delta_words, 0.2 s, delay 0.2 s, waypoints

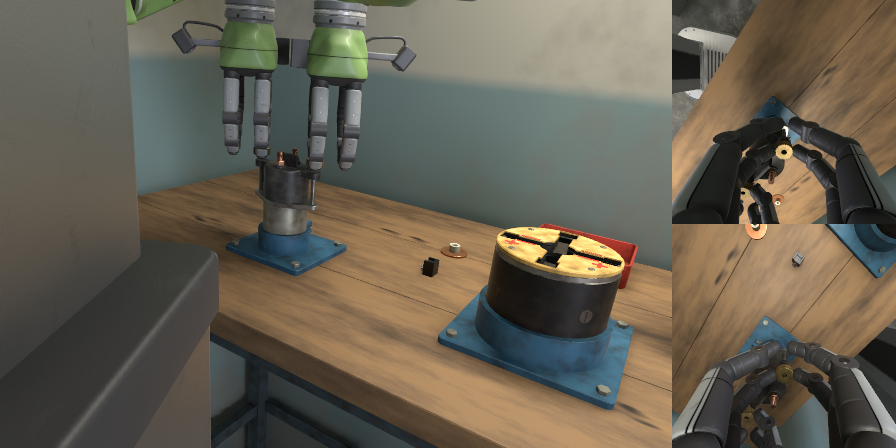R 2 135 618, 0 100 -1, 8 -1 -100, 5, tips 18 -11 145, 18 11 145, -18 17 147, -18 -17 146. L -105 136 663, 0 100 0, -9 0 100, 4, tips 18 12 145, 18 -8 145, -18 -16 146, -18 17 147. Camera 274, 2 34 94, 100 -7 0

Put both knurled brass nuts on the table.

R up 6 away 4 ccw 14 close 5t500510496i500487494m500481492r500518492 L up 4 near 4 ccw 13 close 4t500489495i500516492m500522490r500476489
